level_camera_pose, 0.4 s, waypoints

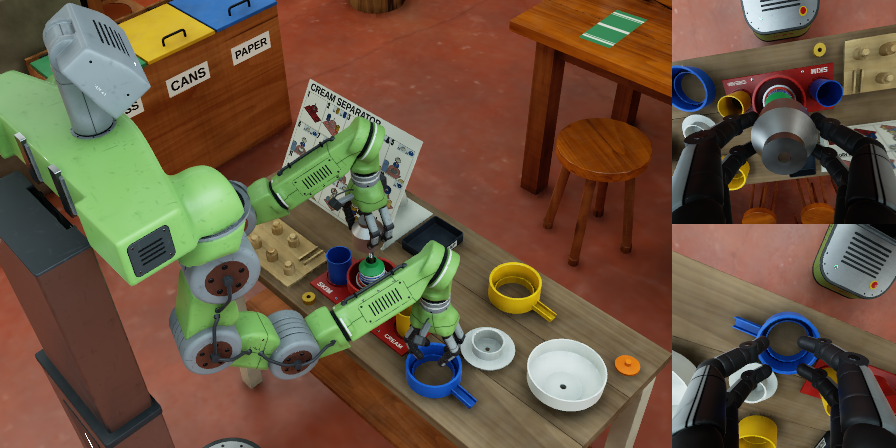R 108 1314 1027, 0 100 0, -91 0 42, 30, tips 19 -23 146, 18 23 147, -18 23 147, -18 -23 146. L -15 1204 1280, -1 100 0, -53 -1 85, 56, tips 19 36 146, 18 -35 146, -18 -35 146, -18 35 146. Base. Camera 2174, -5 68 74, 100 7 0
R527829507500600500409500542030t500500500i500500500m500500500r500500500 L496801570499600500447499585056t500500500i500500500m500500500r500500500 B500500500

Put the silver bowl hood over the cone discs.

Rm500499499 L497803568500600500447500585041t500486497i500520496m500520495r500480496
